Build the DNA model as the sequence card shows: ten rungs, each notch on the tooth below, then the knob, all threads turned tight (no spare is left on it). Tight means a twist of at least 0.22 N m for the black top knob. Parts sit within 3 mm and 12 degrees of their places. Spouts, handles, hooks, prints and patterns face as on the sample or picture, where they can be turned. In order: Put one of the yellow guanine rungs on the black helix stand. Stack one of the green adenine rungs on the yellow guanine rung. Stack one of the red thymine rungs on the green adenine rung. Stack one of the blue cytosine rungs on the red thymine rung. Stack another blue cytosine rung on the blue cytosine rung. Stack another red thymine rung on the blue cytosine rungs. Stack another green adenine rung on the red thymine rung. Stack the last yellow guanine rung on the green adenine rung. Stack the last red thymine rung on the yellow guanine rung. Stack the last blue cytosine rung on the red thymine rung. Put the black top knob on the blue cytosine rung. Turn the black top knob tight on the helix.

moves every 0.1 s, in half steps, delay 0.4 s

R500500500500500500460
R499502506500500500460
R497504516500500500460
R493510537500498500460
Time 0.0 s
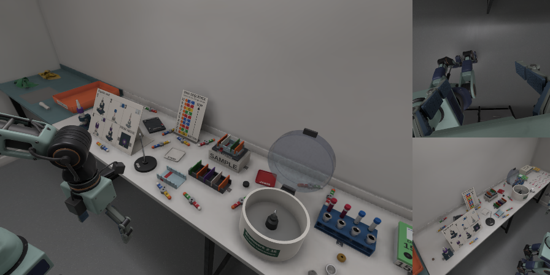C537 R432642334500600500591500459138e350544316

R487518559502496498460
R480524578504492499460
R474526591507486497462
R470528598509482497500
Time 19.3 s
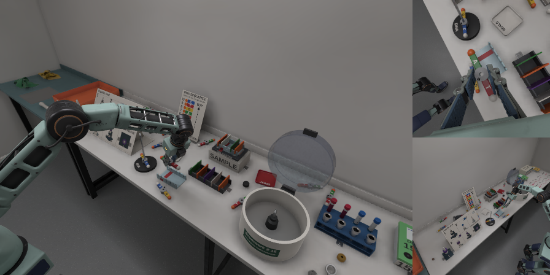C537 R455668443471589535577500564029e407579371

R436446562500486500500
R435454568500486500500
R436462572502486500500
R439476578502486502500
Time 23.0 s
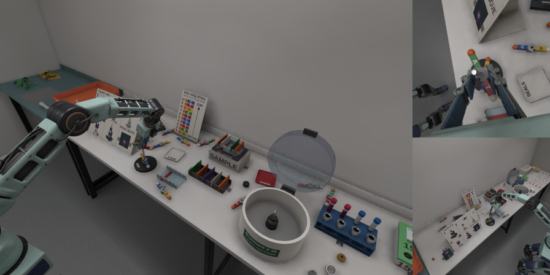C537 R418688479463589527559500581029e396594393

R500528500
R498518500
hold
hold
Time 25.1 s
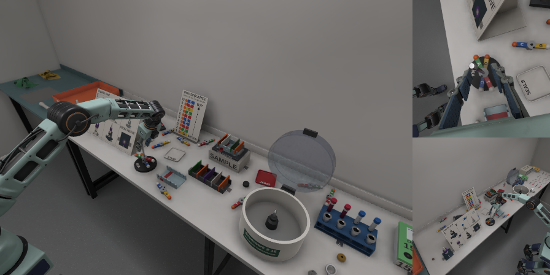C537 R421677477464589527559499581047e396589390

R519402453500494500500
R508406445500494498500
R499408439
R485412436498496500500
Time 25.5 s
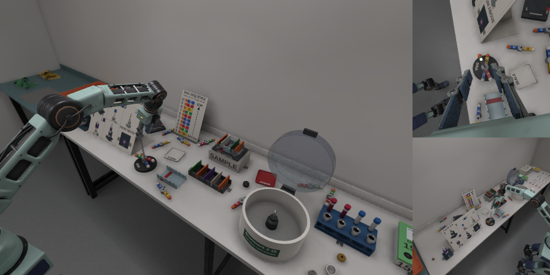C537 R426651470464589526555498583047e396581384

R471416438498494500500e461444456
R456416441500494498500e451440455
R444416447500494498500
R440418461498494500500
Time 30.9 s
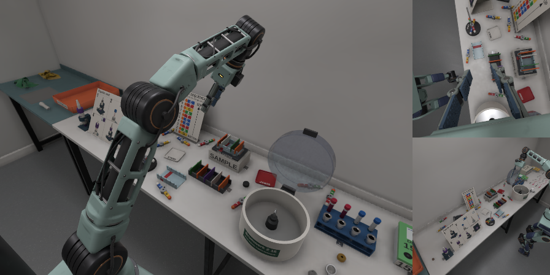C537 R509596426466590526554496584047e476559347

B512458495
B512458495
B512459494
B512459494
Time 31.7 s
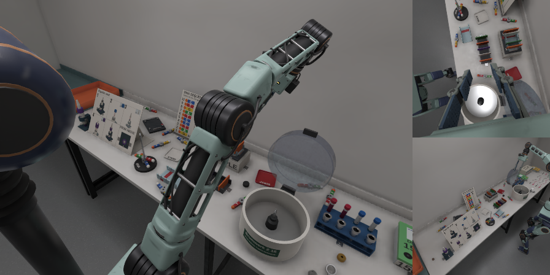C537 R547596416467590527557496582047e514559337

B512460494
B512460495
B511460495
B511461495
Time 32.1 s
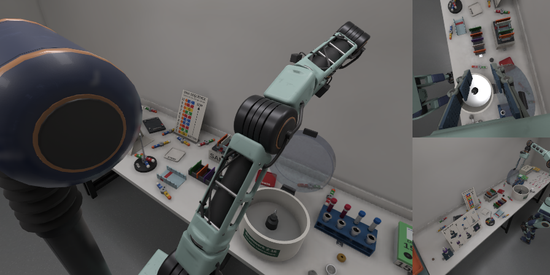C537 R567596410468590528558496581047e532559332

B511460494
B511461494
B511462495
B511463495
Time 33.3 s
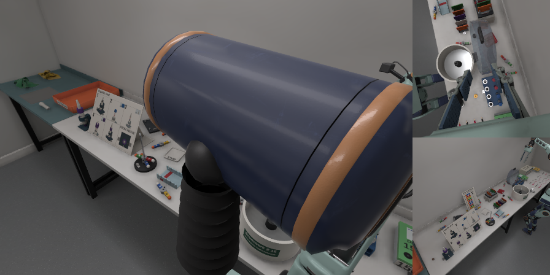C537 R624596391469590529562496578047e583559315

B508472496
B508472496
B508473497
B507474497
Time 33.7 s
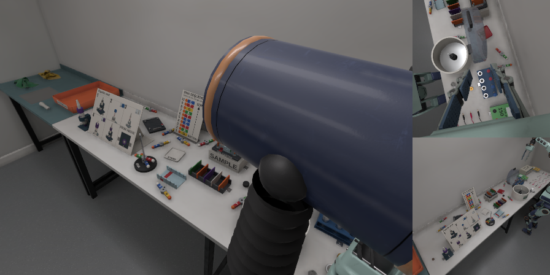C537 R638596386469590530563496577047e597559310

B507476497
B507477497
B506479497
B505480497
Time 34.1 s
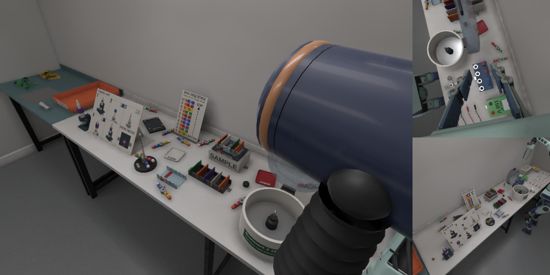C537 R651596381470590530564496577047e609559306

B505481497
B506483498
B505484498
B504486498
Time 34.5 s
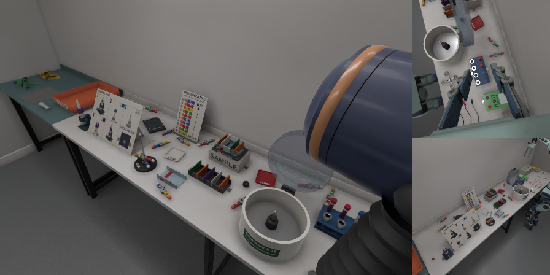C537 R662596376470590530565496576047e618559302

B504487498
B503489498
B503490499
B502492499
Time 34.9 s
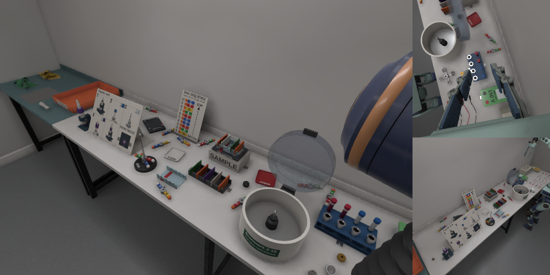C537 R669596374470590531565496576047e626559299

B502493499
B502494499
B501496500
hold
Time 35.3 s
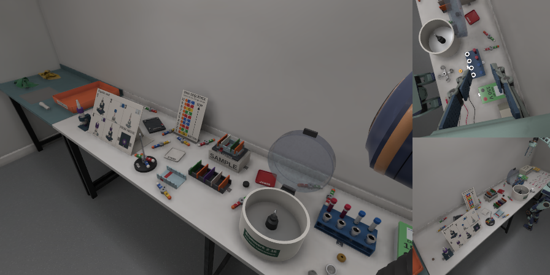C537 R674596371470590531565496575047e630559297

hold
hold
hold
hold
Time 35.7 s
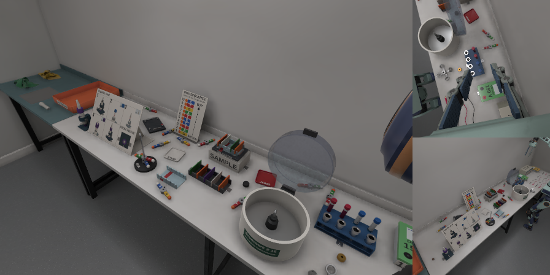C537 R677596371470590531566496575047e632559297

R495508505
R491522515
R483540527
R475556538500498500500
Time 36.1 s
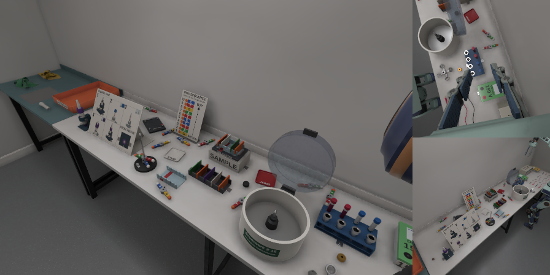C537 R677596371470590531566496575047e632559297

R469572549500496498500
R465580557500494498500
R463584560500492498500
R463586560502492498500
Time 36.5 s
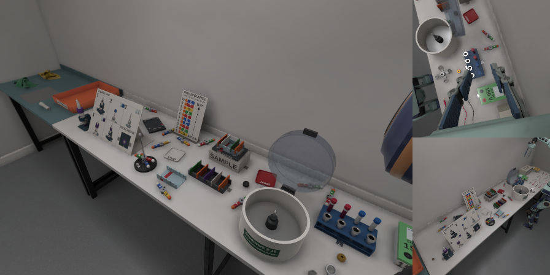C537 R672606377470590530565496576047e629558298

R463582558502492498500
R463584558502492498500
R463584560503492496500
R461586560502492498500
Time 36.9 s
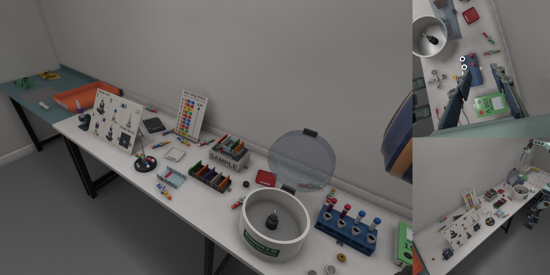C537 R665622389469590529561495579047e628560303

R463584560500492498500
R465584561500492498500
R465584559502494498500
R463586558502494498500
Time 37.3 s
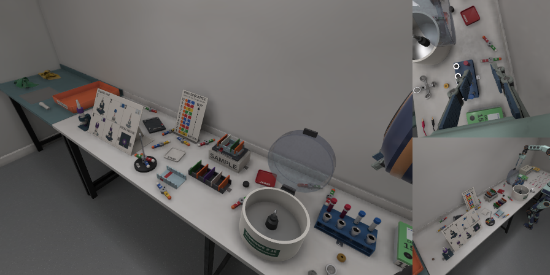C537 R657641402468591528555494583047e629565311

R463586558502492498500e495548552
R463586560502492498500
R465586559503492496500
R468586555503492496500
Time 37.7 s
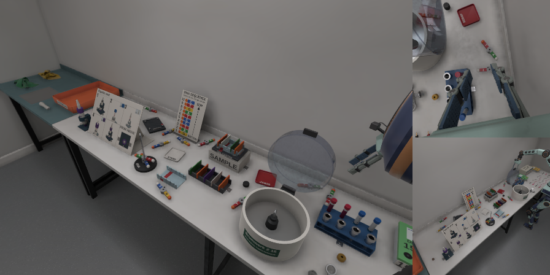C537 R649659415468591527551493586047e630575322

R468588553502494498500
R468590551504494499500
R474584544
R480572535
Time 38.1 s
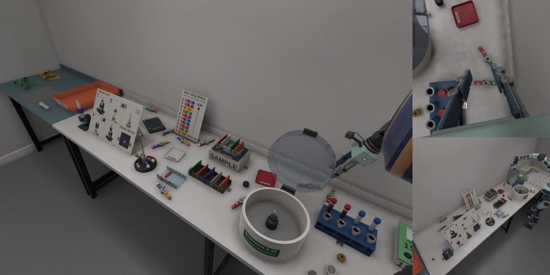C537 R641678428467591525544491589047e629588334

R488552522
R496532509500500500500
R500514502
hold
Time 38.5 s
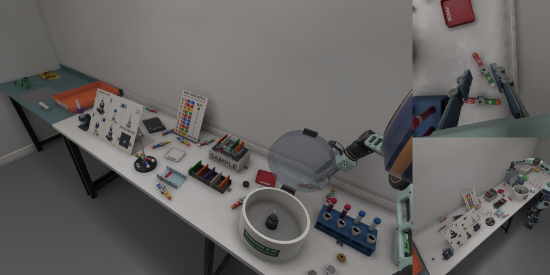C537 R635698438467591525542490590047e629604342

hold
R500498500
R500502500
R500512500
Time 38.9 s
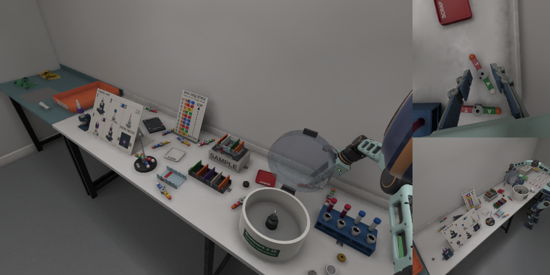C537 R635701438467591525542490590047e629608343

R500524500500502500500
R502538502
R502548502500502500500
R500542500
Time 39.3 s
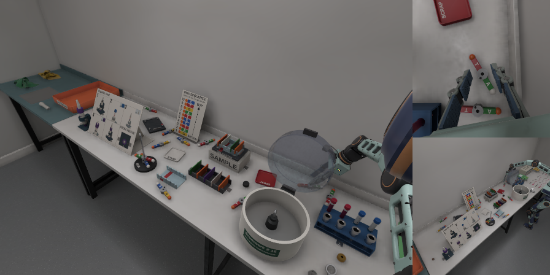C537 R635703438467591525542490590047e629608343

R500526500
R500512500
hold
hold
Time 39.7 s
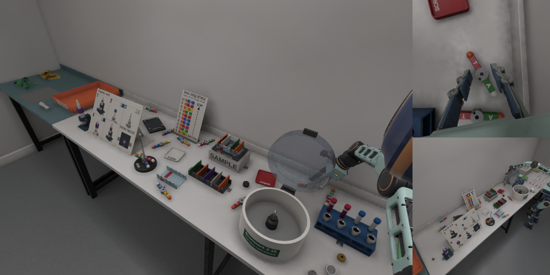C537 R635711439467591525543490590047e629613345

R500500500500502500472
hold
hold
hold
hold
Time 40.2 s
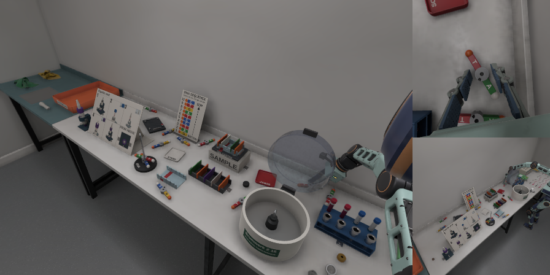C537 R635712439467591526543490590047e630614345

hold
hold
hold
R500488500
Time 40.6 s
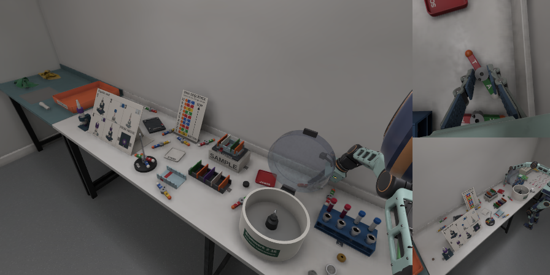C537 R635712439467591526544490589030e630614345

R500474498
R503450492
R507432485
R514414470e497426473
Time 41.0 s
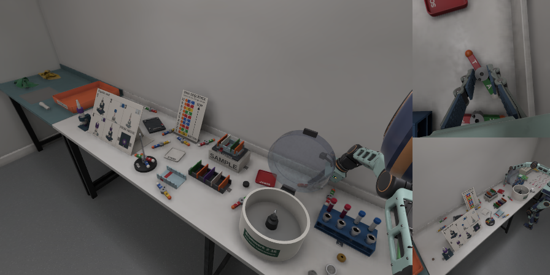C537 R635712439467591526544490589029e629613345

R518408455e498416463
R524412443e504416454
R530420434e507422448
R535428427500496500500e508428446
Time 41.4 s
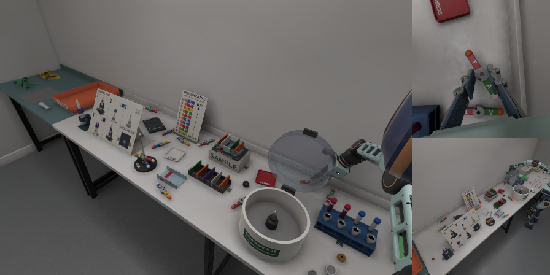C537 R636700436468591526544490589029e629601341

R536434423498492500500
R537438417498490502500
R538444415498490502500
R536450413498490502500
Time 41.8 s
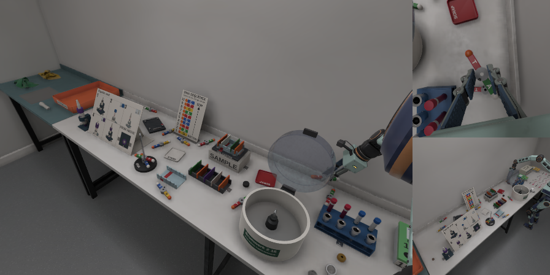C537 R642681423468591527544489589029e630583329

R532452410498488500500
R513456415500490500500
R490460421500490502500
R458464427498490502500
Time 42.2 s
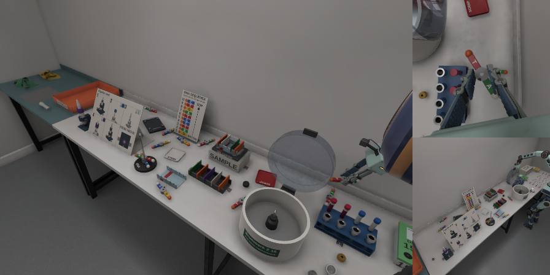C537 R650668405466591524538489592029e632571316

R431470433498490500500
R416472434498492500500
R414474434498494500500
R417478430
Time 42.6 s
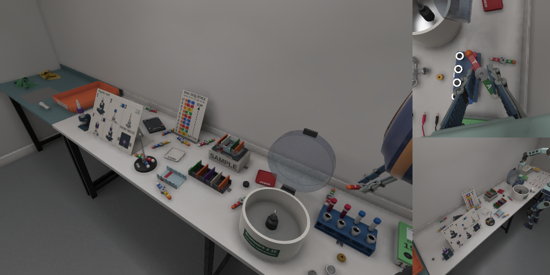C537 R649658385464591522530489595029e628560304

R421480429
R431480433
R445484441
R463490459
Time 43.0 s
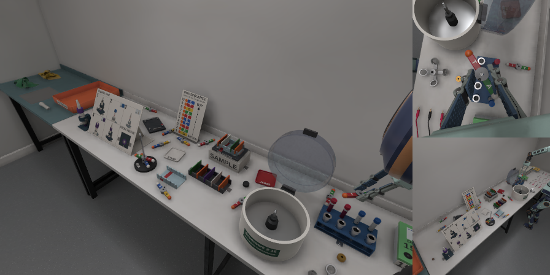C537 R634653373464591521527489596029e614550290

R478494476
R490498490
hold
R500500500
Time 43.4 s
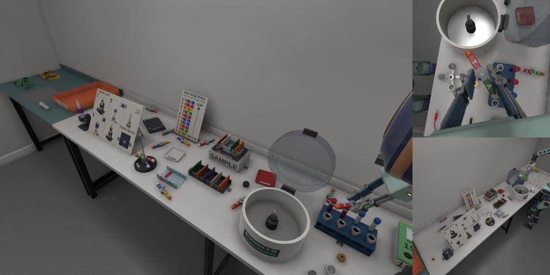C537 R619649358464591520527489596029e603545278

hold
hold
B500501500
B499503500
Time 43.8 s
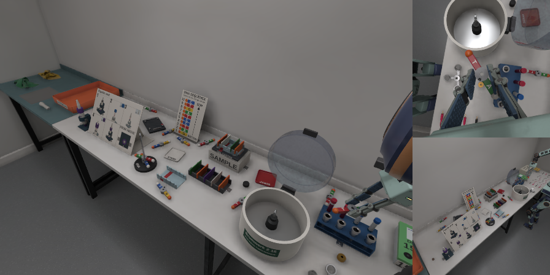C537 R618649356463591520526490596029e602545276

B499505500
B499507500
B498508500
B497510500
B497512500
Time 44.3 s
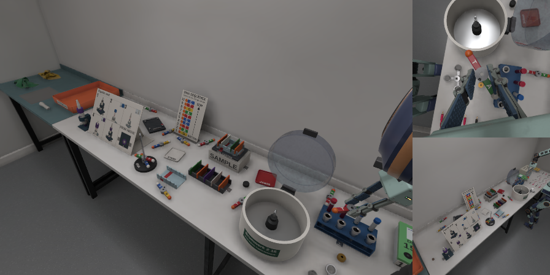C537 R617649357463591520526490596029e601545277

B497514500
B497516500
B497518500
B496520500
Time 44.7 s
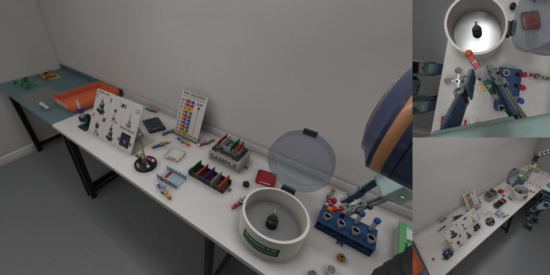C537 R613649358463591520526490596029e597545279

B495521500
B495523499
B495524499
B495526500
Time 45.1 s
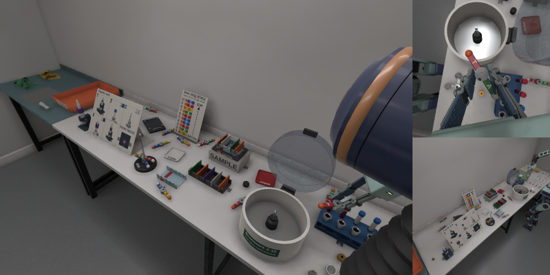C537 R606649362463591520526490596029e590545282

B494527500
B493529500
B493530500
B493532500
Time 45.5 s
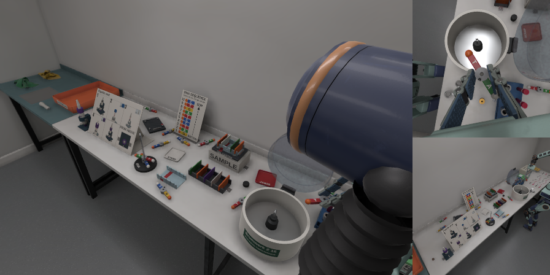C537 R596649366463591520526490596029e580545287

B493533500
B493534500
B493534499
B493536499
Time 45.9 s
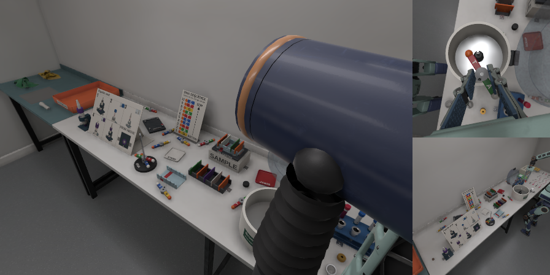C537 R584649372463591520527490596029e568545292

B492537500
B492538500
B492538500
R502500500 B492538500
